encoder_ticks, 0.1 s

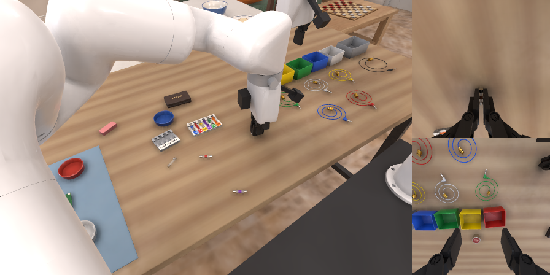R joints 11 -6 -7 124 -1 62 -170, 497 -303 165, 0 0 -100, 11 99 0, 66. L joints 175 -52 -108 106 -55 66 -24, 386 -103 26, 0 0 -100, -93 37 0, 6. Camera 54 255 476, 60 -36 -71, -55 -83 -5
2175,1982,1963,3455,2041,2755,115,66,4043,1454,815,3256,1418,2796,1775,6

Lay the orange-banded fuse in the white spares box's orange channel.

2175,1982,1963,3454,2042,2755,115,66,4027,1453,835,3246,1423,2818,1700,1
